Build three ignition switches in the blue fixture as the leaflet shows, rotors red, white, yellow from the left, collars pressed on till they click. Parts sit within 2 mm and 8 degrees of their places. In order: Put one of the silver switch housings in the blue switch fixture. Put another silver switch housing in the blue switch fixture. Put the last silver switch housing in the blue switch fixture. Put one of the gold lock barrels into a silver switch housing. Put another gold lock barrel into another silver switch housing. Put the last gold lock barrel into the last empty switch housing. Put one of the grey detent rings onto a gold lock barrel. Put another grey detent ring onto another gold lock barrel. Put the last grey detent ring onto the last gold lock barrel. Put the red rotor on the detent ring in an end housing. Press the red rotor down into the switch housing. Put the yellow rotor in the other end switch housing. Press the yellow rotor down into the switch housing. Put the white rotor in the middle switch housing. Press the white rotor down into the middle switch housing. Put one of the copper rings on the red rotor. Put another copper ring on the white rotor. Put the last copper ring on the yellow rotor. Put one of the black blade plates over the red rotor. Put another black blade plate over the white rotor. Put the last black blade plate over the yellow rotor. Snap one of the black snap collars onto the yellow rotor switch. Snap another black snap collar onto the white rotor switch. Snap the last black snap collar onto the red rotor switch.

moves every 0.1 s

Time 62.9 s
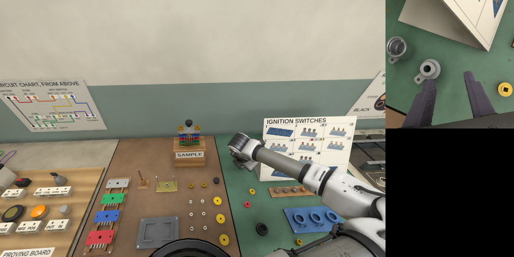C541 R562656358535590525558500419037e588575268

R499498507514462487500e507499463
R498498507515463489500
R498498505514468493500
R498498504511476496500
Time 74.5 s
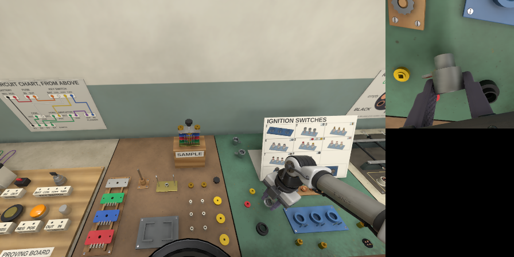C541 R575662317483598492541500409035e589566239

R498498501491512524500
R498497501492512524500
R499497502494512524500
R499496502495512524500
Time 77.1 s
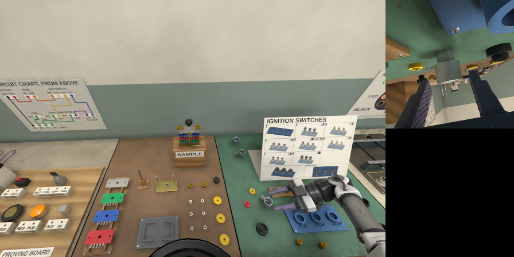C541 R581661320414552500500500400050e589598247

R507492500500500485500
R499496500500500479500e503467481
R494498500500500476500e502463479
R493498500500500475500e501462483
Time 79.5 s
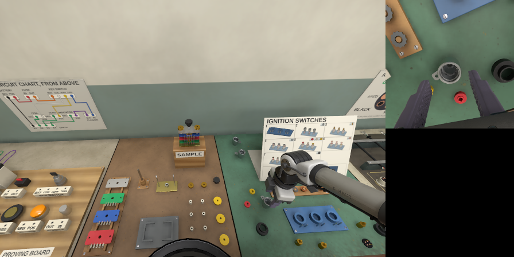C541 R577657320500600500483500401050e587554241

R500504500500544500500e502507500
R500504500500548500500e504514495
R501504499500548500500
R501504500500548500500
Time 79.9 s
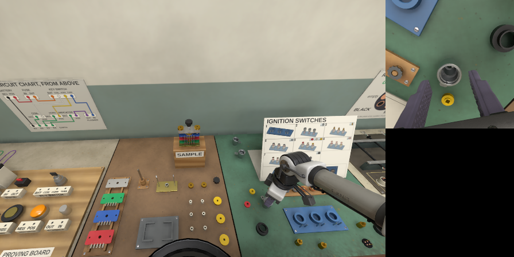C541 R577658320500600500427500431050e587558240

R501504500500548500500
R500504500501548500500
R500504500501548500500
R500504499500548501500
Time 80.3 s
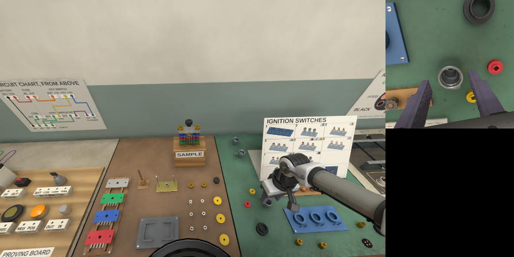C541 R577660320500600500400500492050e587557241

R500504500500546501500
R500505500500536500500
R500507500500525500500
R501512500500513500500
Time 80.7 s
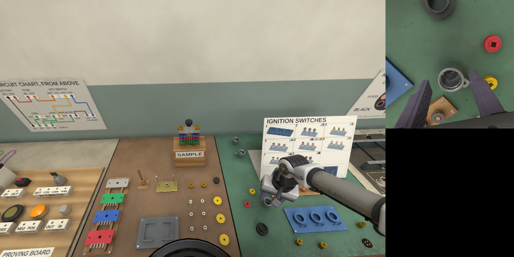C541 R577662320500600500409500542050e587556243

R501516500
R500514500
R500507500500500500479
R500502500
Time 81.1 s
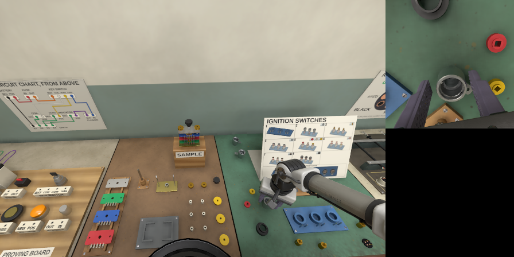C541 R577667320500600500411500546050e588559244

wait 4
R500500500500500500492
hold
hold
R500494500
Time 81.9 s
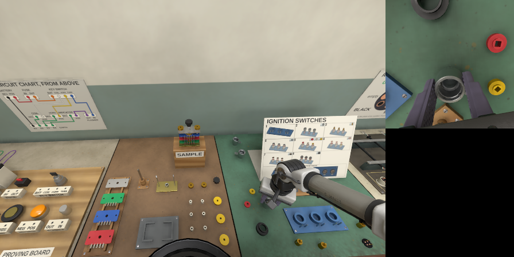C541 R577667320500600500411500546035e588559244

R500487500
R500476500500498499500
R502469499500494499500
R505468497500483500500e497495481
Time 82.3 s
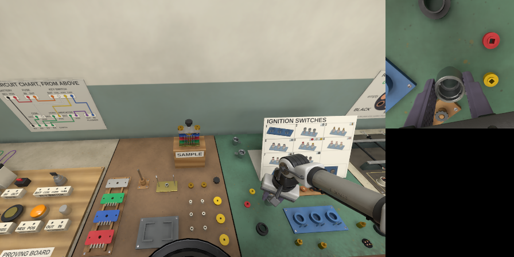C541 R577659319501600500410501543035e586554242

R510472495500471501500e500508476
R514483494500461501500e501512479
R516493494500457500500e501508486
R515499493500455499500
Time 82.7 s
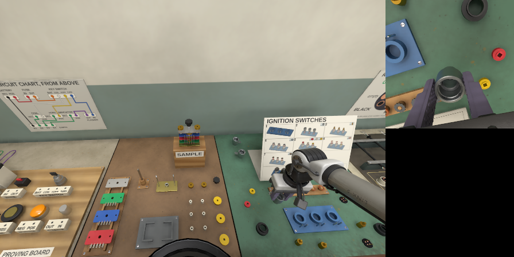C541 R582651317499600500400499496035e586557234

R516500493500454499500
R516500493500454499500
R516500493500454500500
R515499493499454500500
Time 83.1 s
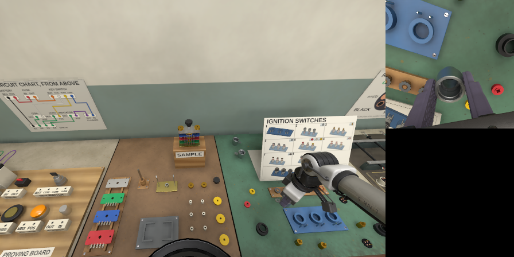C541 R589651315500600500423500437035e587560230

R516499493499454500500
R515500493500454499500
R516500493500454500500
R515500493500454500500
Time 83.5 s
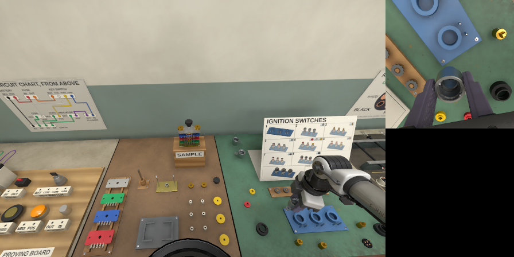C541 R595651312500600500476500403035e586562227

R516499493500454500500
R516500493500454499500
R515500494500454499500
R514500494499457499500
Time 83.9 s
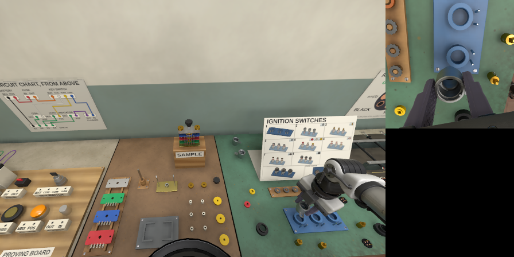C541 R600651309500600500532500405035e586565224

R513500494499461500500
R510506495500471500500
R506512497500482500500
R502510499
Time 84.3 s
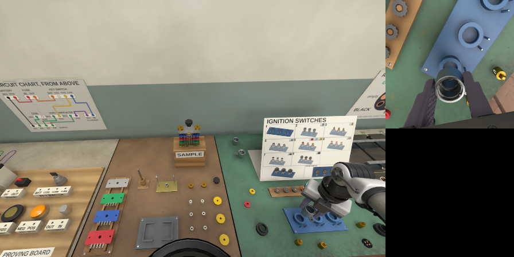C541 R605654307500600500574500432035e586568223

hold
R500500500500499500500
hold
hold
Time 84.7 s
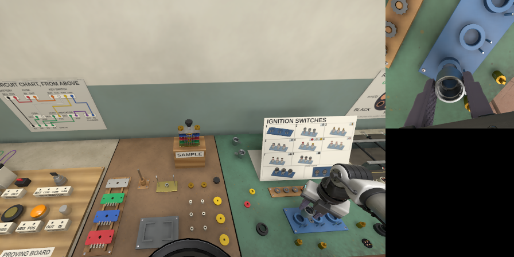C541 R605655307500600500576500434035e587569223

hold
R497507498
R495514497500499500500
R495518497
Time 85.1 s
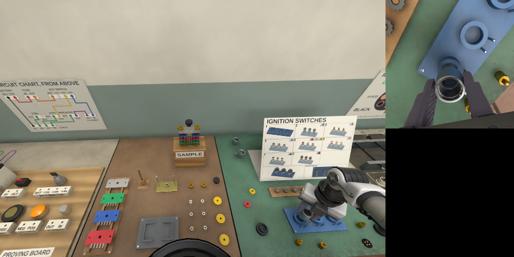C541 R604659306500600500576500435035e587570223

R498516499
R500514500
R500512500
R500509500
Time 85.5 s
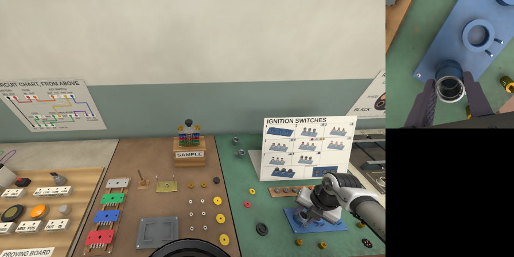C541 R604664306500600500576500435035e587573223

R500505500500500500510
hold
hold
hold
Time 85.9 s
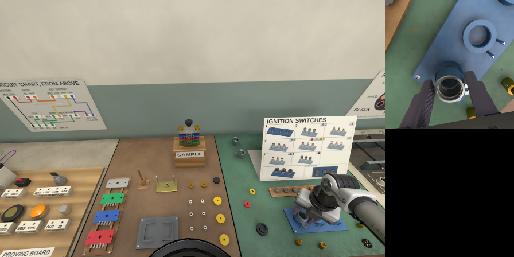C541 R604665306500600500576500435045e587574223

hold
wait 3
R500491500
R499482501500501500500
R497479505501503500500
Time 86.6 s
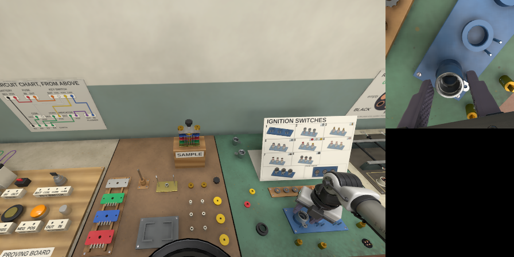C541 R604663306500600500576500435045e587572223

R492484510501506500504
R485491521500512499500
R477496532500518499500e506501526
R472500540501522499500
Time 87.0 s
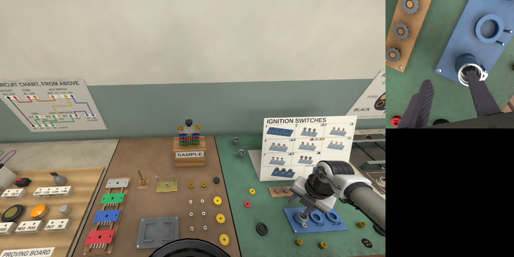C541 R598657314501600500565500424045e588569229

R471501542501524499500
R471500542501525499500
R470500542501525499500
R470500542501525499500
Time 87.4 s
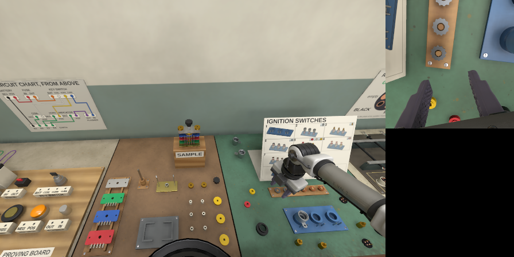C541 R587657331503600501535500406049e590570245

R470500542501525499500
R471500542501525499500
R471500542501525498500
R472499542500526498500
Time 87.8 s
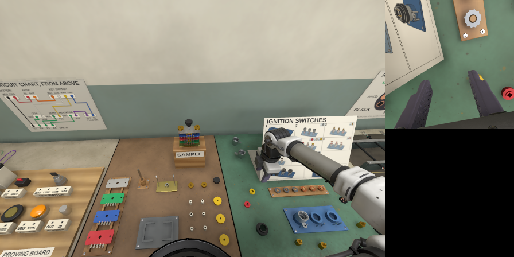C541 R575657348505600500501500400049e589571263

R475499542500528499500
R480499541500531500500
R485499540500533500500
R491499538500536499500
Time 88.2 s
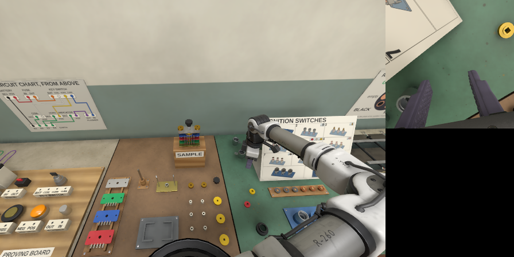C541 R567657365506600496459499409049e583573282

R495499537501537500500
R499499536501538500500
R500498535500538500500
R500499529500532500500
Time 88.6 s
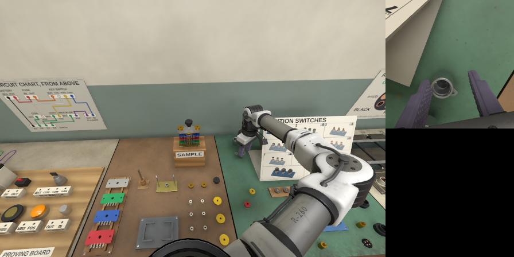C541 R566656380504600494419500442049e576575296

R500499522500524500500
R501499512501513500500
hold
R500500500
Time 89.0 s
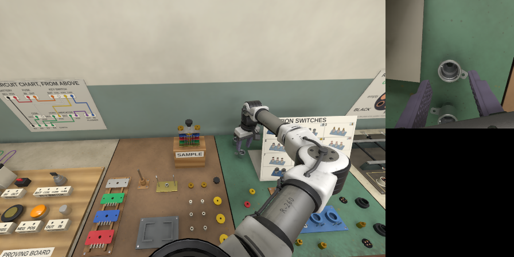C541 R566656385502600493408499462049e572577301

hold
hold
hold
R501511498
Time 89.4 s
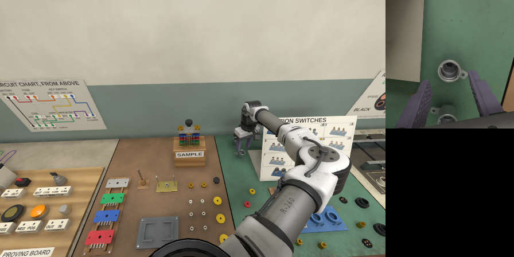C541 R566656385502600494408500461049e572577301

R502522496
R502527496
R501522499
R500514500
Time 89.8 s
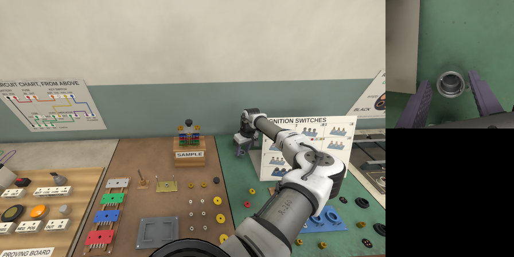C541 R566666384502600494408500461049e573581301

R499507500
R500502500
hold
R501500500500500500480
hold
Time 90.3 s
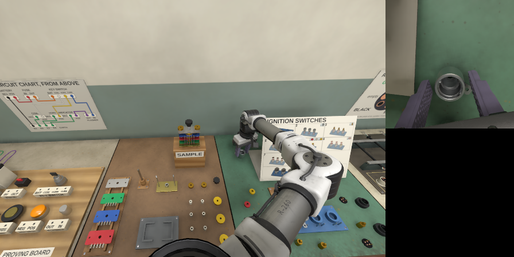C541 R566667384502600494408500461049e572582301

R500500500
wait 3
R500500500500500500492
hold
hold
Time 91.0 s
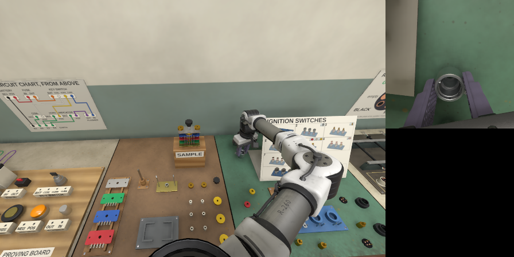C541 R566667384502600494408500461035e572582301

R500494500
R500487500
R500476500
R499468498500498500500
